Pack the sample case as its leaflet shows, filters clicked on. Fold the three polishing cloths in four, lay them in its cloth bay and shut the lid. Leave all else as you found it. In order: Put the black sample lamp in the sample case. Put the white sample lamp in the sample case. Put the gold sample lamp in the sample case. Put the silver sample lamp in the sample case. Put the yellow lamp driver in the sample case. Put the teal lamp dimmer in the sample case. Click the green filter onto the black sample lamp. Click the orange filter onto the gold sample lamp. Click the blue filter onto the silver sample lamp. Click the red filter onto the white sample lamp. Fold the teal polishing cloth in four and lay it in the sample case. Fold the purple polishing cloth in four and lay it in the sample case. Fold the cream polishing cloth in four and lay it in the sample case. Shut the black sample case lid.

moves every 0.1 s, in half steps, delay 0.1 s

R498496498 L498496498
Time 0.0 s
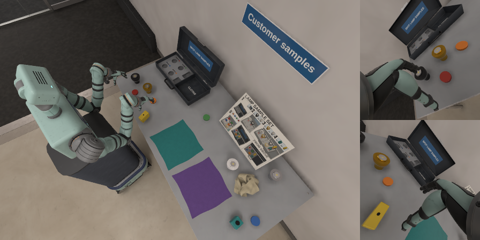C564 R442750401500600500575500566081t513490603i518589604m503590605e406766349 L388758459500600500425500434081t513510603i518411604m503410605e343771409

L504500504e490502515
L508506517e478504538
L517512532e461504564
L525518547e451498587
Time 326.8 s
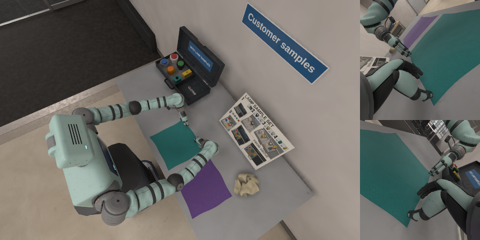C564 R529792346500600500450500587045t513511605i518568605m503568605e491737278 L504792389500600500450501586045t513490605i518432605m503432606e425737389

hold
hold
R494494497 L494494499
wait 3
R498500498 L498500498
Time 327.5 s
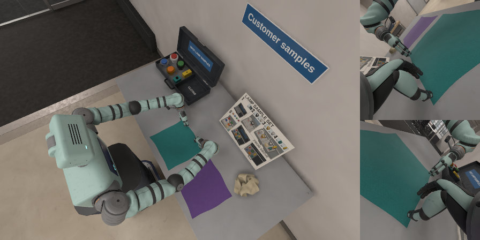C564 R529792346500600500450500587045t513511605i518568605m503568605e491738277 L503792389500600500450500586045t513490605i518432605m503432606e425738389

R496506498 L498506498
R496510498 L496510498
R496514498 L494514497
R496514498 L496514500
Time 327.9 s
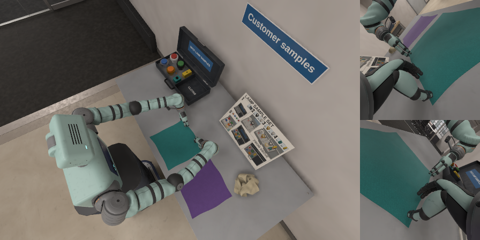C564 R529794346500600500450500587045t513511605i518568605m503568605e490737279 L503794389500600500450501586045t513490605i518432605m503432606e426737388

R496514498 L496512498
R498508498 L496508498
R496502498 L496504498
R496500498
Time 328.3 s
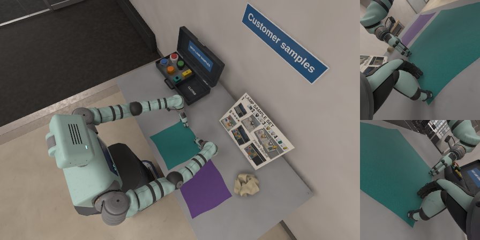C564 R529797346500600500450500587045t513511605i518568605m503568605e490736281 L504797389500600500450501586045t513490605i518432605m503432606e428736387

hold
hold
hold
hold
L496498498
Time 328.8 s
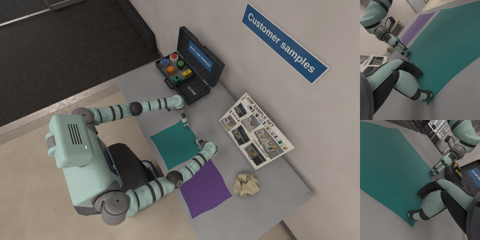C564 R529798346500600500450500587045t513511605i518568605m504568605e490736281 L503798389500600500450501586045t513490605i518432605m503432606e428736387

L496500498
R496500498
hold
L496500500
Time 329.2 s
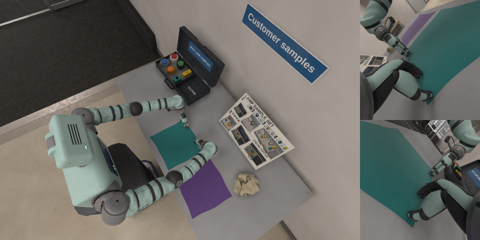C564 R529798346500600500450500587045t513510605i518568605m503568605e490736282 L503798389501600500450501586045t513490605i518432605m503432605e428736386

Rt500502500i500498500m500498500 Lt500498500i500502500m500502500
R494500497t500506500i500496500 L496500496t500495500i500504500
R494500499t500513498i500492499m500496499 Lt500488498i500508499m500505499
R494500501t501518497i500489498m500494499 L499500494t501482497i500511498m500506499
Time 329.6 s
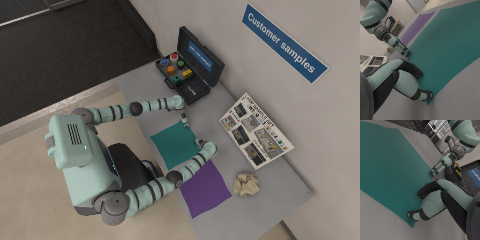C564 R529798347500600500450500587041t513512605i518565605m503567605e490736282 L504798389501600500450501586041t513488605i518436605m503433605e428736386

R494500501t501518497i500490498m500494499 L499500494t501482497i500510498m500507499
R494500501t501514497i500491498m500493499 L499500494t501486497i500508498m500507499
Rt501508498i500493499m500493499 L499500494t501491498i500506499m500508499
R496500500t500505499m500493500 Lt500494499i500505500m500508500
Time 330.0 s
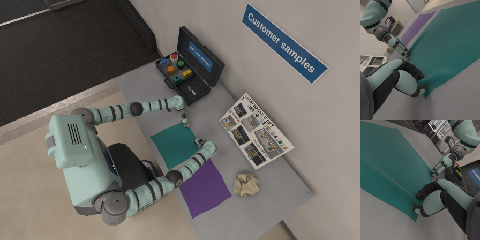C564 R528798347500600500450500587014t514531601i518554603m503561604e489736282 L504798388501600499450501586014t514470601i518447603m503439604e429735385

R494500501t500504500i500496500m500494500 L496498496m500507500
R494498501t500504500i500496500m500494500 L496500496t500497500i500504500m500506500
R494500501i500496500m500494500 L499500494t500497499i500504499m500506499
Rt500504499i499496500m500494500 L499500494502500502500t500499500i500502500
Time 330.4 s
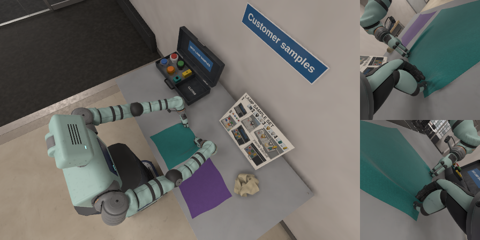C564 R527798349500600501450499587005t514535601i518549603m503556604e489735283 L505798387501600499450501586005t514466601i518452603m503445604e429735385

R496500500m500494500 L498500496t500499500i500502500m500504500
R496500500t500504499i500497499 L496500496t500496499i500503499m500504499
R496500500i500496499m500495500 L496500496t500495499i500504499m500504500
R494502499t500505498m500495499 L498502496t500495499m500504500
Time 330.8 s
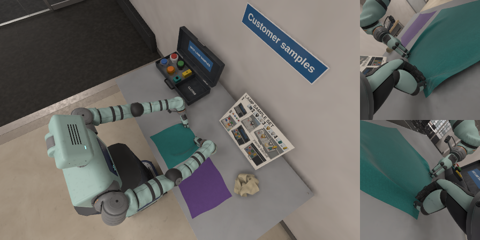C564 R527798349500600501450499586002t514536601i517548603m503552604e489735284 L505798386500600500450500586001t514465601i518453603m503449603e430735384

R494502501t500506498i500495498 L499502494t500495498i499504499
R494500501m500496499 L499502492t500493498i499504499m500504500
R494500503i500495499 L499500492i499505499
R494502503 L499500492
